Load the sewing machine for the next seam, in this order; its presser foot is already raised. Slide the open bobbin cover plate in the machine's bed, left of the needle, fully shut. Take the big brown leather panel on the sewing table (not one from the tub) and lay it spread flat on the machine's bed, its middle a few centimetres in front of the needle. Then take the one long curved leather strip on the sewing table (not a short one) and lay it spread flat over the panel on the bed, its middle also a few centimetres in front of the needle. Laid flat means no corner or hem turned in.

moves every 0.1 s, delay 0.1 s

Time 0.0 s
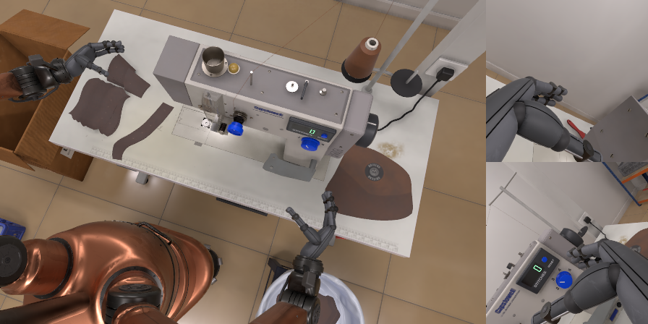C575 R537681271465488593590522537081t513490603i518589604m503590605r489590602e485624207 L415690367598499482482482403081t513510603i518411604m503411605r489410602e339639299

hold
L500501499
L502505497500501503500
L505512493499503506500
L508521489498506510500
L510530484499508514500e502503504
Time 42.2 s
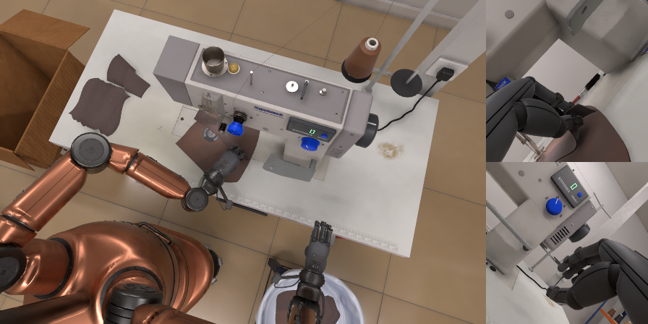C575 R550734261524564573520423561022t513522605i518557605m503556605r489557602e511653200 L499754321542573554455568442000t515466604i518456606m504465602r489460602e401709309

Lt497516501i499487499m500482502r500490500
L499499499t498512501i499491500m500487501r500494500
L493499492t499504501i500498500m500494501
L486498484501500499500i500501500
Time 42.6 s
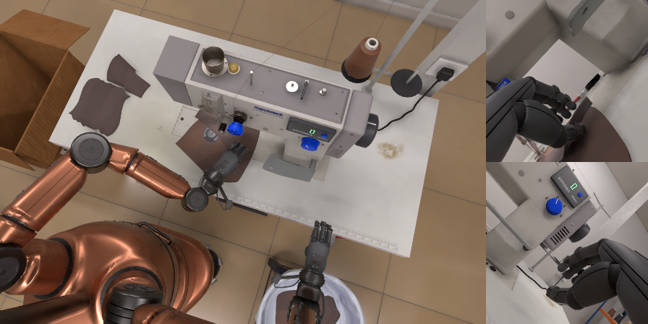C575 R550734261524564573520423561022t513522605i518557605m503556605r489557602e511653200 L499754321542573554455568442022t513478604i517442605m504445605r489444602e401709309

L482497478t500499500
L479495477501501499500m500501500e492502504
L473490480502502499500e484498509
L466484484503504498500
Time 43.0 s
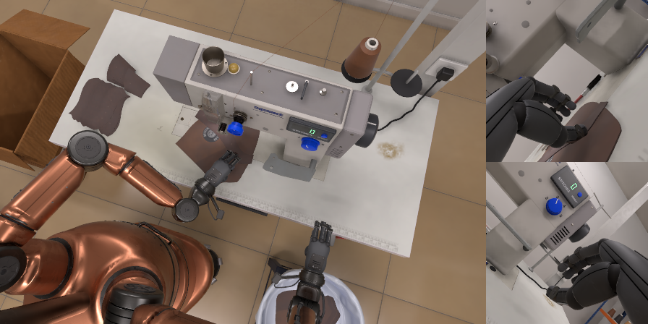C575 R550734261524564573520423561022t513522605i518557605m503556605r489557602e511653200 L491753313543572554455569443023t512478605i517443605m504443606r489443602e398709311

L460480489503506497500
L455478493503507498500
L451480497502507498500e456480517
L449483500501508498500e449479515
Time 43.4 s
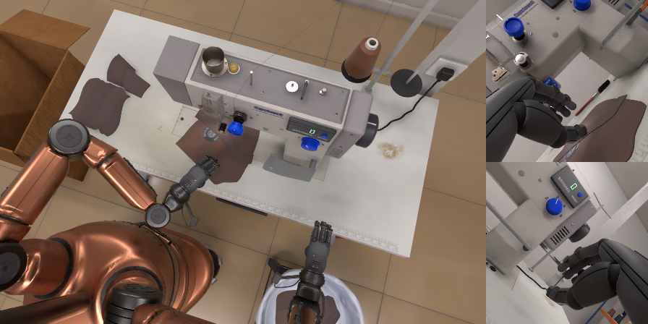C575 R550734261524564573520423561022t513522605i518557605m503556605r489557602e511653200 L475745308550568553453573450022t512478605i517443605m504443606r489443602e386702317

L449486502501509499500e445477511
L449486504502508499500e442475508
L448487504502508499500
L450488504501508499500
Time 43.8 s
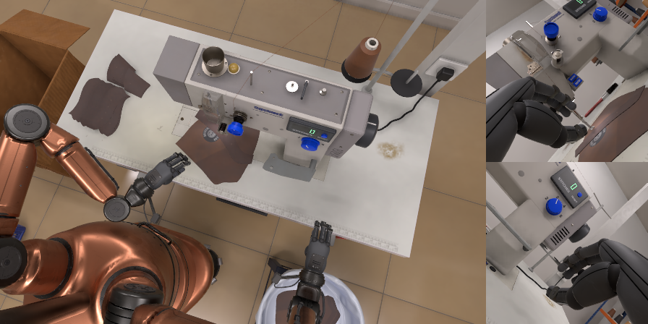C575 R550733261524564573520423561022t513522605i518557605m503556605r489557602e511653200 L453738308557566548449575457022t512478605i517443605m504443606r489443602e363693322

L467492503500505499500
hold
L499500501
hold
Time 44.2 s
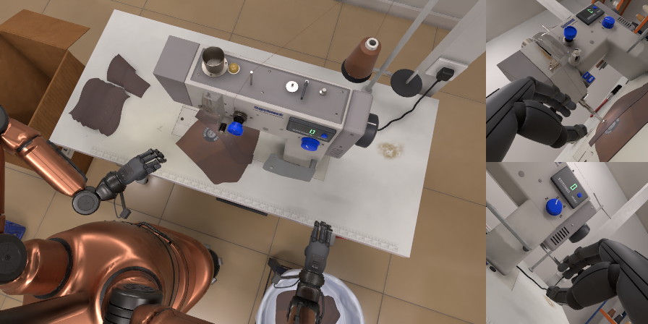C575 R550733261524564573520423561022t513522605i518557605m503556605r489557602e511653200 L439735309562565544447576461022t512478605i517443605m504443606r489443602e346684321

hold
hold
hold
hold
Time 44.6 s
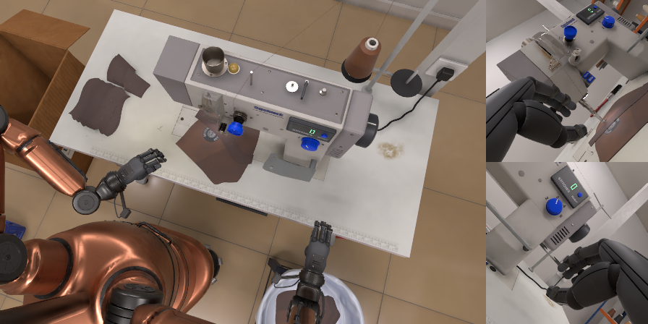C575 R550734261524564573520423561022t513522605i518557605m503556605r489557602e511653200 L439735309561565544447576461022t512478605i517443605m504443606r489443602e346684321

hold
hold
hold
hold
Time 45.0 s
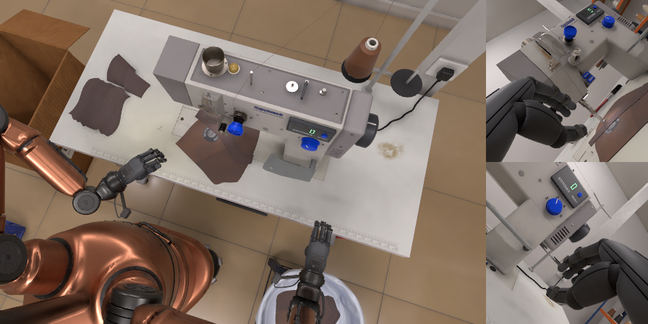C575 R550734261524564573520423561022t513522605i518557605m503556605r489557602e511653200 L439735309561565544447576461022t512478605i517443605m504443606r489443602e346684321

hold
hold
hold
hold
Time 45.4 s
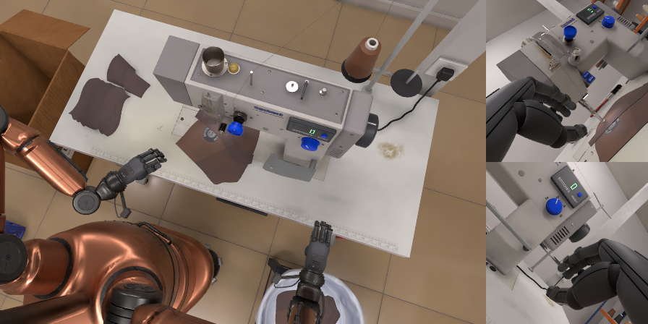C575 R550734261524564573520423561022t513522605i518557605m503556605r489557602e511653200 L439735309561565544447576461022t512478605i517443605m504443606r489443602e346684321

done
